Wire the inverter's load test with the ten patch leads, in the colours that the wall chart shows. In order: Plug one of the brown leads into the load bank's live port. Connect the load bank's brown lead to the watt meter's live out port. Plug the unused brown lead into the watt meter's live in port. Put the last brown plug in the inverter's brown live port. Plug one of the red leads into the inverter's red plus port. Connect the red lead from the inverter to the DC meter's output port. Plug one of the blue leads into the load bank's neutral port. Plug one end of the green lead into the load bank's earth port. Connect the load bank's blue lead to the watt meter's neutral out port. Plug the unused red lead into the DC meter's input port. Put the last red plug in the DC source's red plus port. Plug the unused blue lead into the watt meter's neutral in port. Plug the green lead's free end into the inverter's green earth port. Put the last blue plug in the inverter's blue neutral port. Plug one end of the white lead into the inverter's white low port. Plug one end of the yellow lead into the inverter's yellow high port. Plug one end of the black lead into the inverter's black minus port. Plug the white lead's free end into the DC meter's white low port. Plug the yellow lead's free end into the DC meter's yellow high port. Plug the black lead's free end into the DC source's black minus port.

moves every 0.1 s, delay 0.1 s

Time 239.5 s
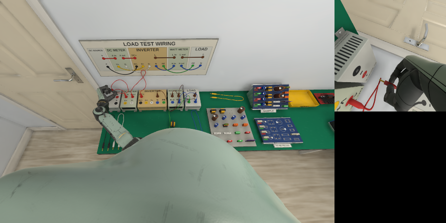C562 R404693399546531583413499549000t523544628i525567630m508554576r486551567e467651281 E515561

Rt501508496i502491494
Rt501508496m500500499r500501499
Ri494494497m500500501r500500501
hold
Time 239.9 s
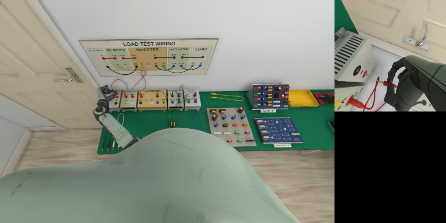C562 R404693399546532583413499548000t522544628i528567630m508555574r486552566e467651281 E515561

hold
R499508503502501501500t502510496i501490495
R498517506503501502500
R497521506503501503500
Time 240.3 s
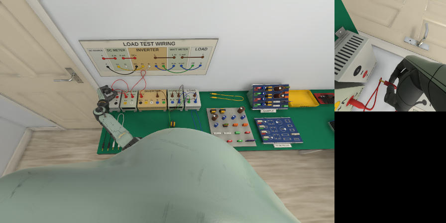C562 R404695400546530583413497549000t522544628i525567631m508555575r486552567e464650283 E515561

R498519506503501503500t503512494i503488492m500499501
R499514503502501502500t503514493i503486491
R500509500t504516491i503483489
R500506499t504518490i502482488
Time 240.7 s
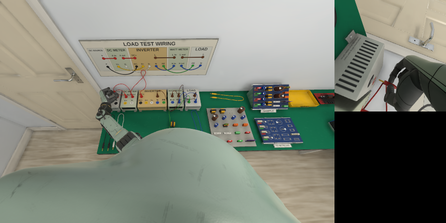C562 R403703402547529584414492550000t522544628i526567630m508554576r486552567e460645287 E515561

R500505500t503515493i502485491m500501499
R500503501t502510495i502489493m500501498r500500499
R500503501t502509496i502490494m500500499
R500504500r500499500
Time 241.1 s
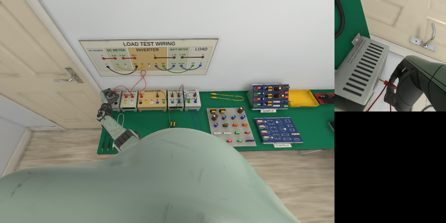C562 R403704402547529584414492550000t522544628i525567631m508555574r486552566e459644289 E515561

R501505499t502511495i502488493m500500501
Rt503513494i503486492r500500501
Rt504515492i504484490m500500501
Rt504517491i504482489
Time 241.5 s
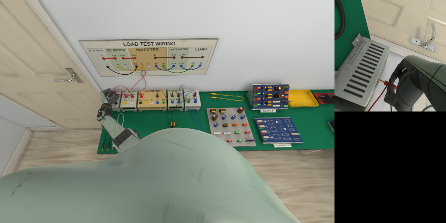C562 R403705402546529584414492550000t521544628i525567631m508554575r486552567e458643290 E515561

Rt505519489i505481487
R501503499t505521488i505479485
R501499500
R501492500
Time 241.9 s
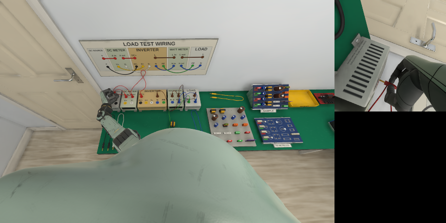C562 R403704402546529584414492550000t522545628i525567631m508554576r486552567e458644289 E515561

R501485500
R500481499t504518491i504482488m500500499
R500487499t503513493i503485491m500501498r500501499
Rt503509496i502489494
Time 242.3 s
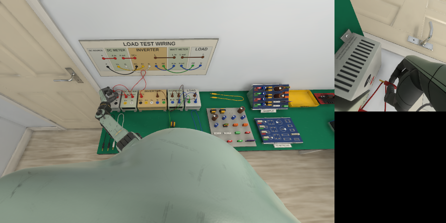C562 R403698402546529584414493550000t522545628i525567631m508554575r486552567e462647286 E515561

Rm499500500
Rm500499501r500499500
hold
hold
